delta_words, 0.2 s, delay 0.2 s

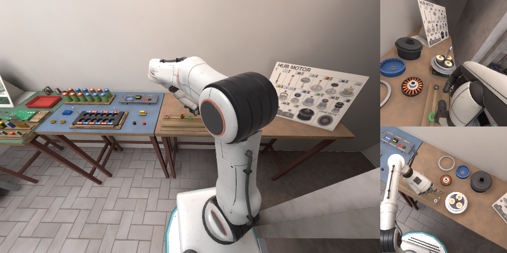R 31 484 556, 9 97 24, 96 -1 -29, 10, tips 24 44 155, 25 89 157, 9 62 105, -14 57 94, -31 56 85. Base. Head -9 49. Camera 1415, 0 75 66, 100 0 0

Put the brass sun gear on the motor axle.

R left 77 down 42 away 12 ccw 2 close 1t500500500i500500500m500500500r499500499l500500499 B500500500
